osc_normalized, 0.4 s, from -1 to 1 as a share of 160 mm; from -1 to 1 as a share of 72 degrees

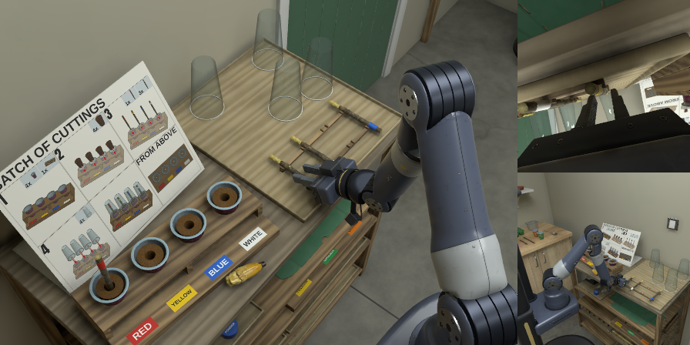R 552 -128 36, 88 8 -48, -8 100 1, 28. Base. Camera 29 550 1139, 43 -44 -79, -71 -71 1

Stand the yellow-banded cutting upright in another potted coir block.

[0.033, 0.006, -0.064, 0.000, 0.000, 0.000, 0.49, 0.000, 0.000, 0.000]
